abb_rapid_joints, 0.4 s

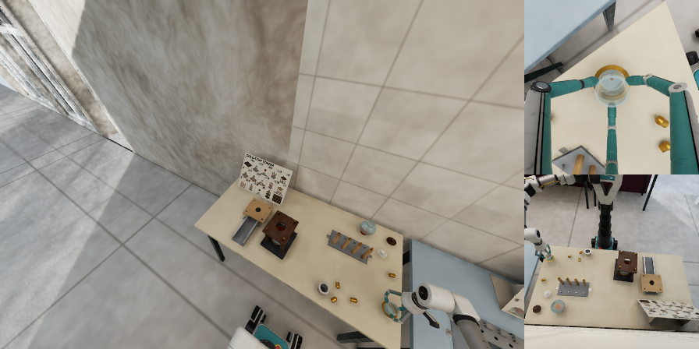R joints 66 71 -80 83 -97 76 76, 497 -458 65, 0 0 -100, -45 90 0, 50, tips 0 -30 198, 28 17 199, -27 16 199. Torso joints 404. Base. Camera 58 29 1149, 61 36 -71, 50 -87 -1
MoveAbsJ [65.8,71.4,-79.7,83.2,-96.6,75.6,75.5], vmax, fine, tool0;
g_MoveTo 49.6;
Set_thumb [0.0,-30.2,198.4];
Set_index [27.7,16.7,199.0];
Set_middle [-26.7,16.0,199.1];
Set_torso [403.7];
Set_base [0.0,0.0,0.0];

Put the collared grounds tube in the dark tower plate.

MoveAbsJ [69.6,70.5,-77.7,89.0,-97.3,82.1,81.9], vmax, fine, tool0;
g_MoveTo 35.0;
Set_thumb [0.0,-15.2,194.5];
Set_index [8.0,3.6,193.2];
Set_middle [-7.0,4.3,192.7];
